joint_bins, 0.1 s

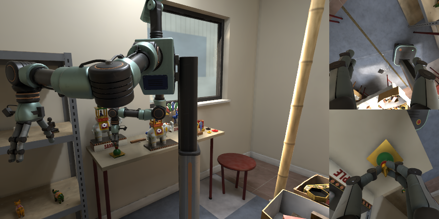R joints -5 2 100 2 -96 -94, 389 -247 85, 0 0 -100, -8 100 0, 9, tips 0 -13 145, 12 12 146, -12 14 146. L joints 1 72 113 -107 97 -68, 405 449 338, 1 -1 -100, 0 -100 1, 126, tips 0 75 145, 12 -74 147, -12 -74 147. Torso joints 887. Base. Camera -54 976 550, 7 -98 -17, -100 -7 -2

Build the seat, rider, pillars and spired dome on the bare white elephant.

128 128 128 128 128 172 0 128 128 128 128 128 128 128 128 128 128 128 128 128 128 128 255 128 128 128 128 128 128 128 128 128 128 128 128 128
